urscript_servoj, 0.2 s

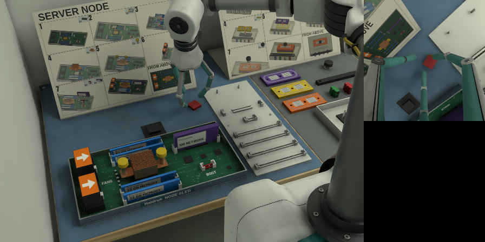R joints 107 21 -107 72 -89 79 33, 680 -60 874, 18 -11 -98, -94 -32 -14, 47, tips 0 -29 199, 26 15 200, -27 14 200. Torso joints 272. Camera -167 242 1575, 71 -23 -66, -33 -94 -2
servoj([1.8656, 0.3672, -1.8592, 1.2647, -1.5549, 1.3845, 0.5719])
rq_move(187)
set_thumb([0.000, -0.029, 0.199])
set_index([0.026, 0.015, 0.200])
set_middle([-0.027, 0.014, 0.200])
set_torso([0.272])

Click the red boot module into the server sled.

servoj([1.9083, 0.2747, -1.9011, 1.2641, -1.6039, 1.4630, 0.8915])
rq_move(208)
set_thumb([0.000, -0.025, 0.199])
set_index([0.020, 0.011, 0.198])
set_middle([-0.020, 0.012, 0.199])
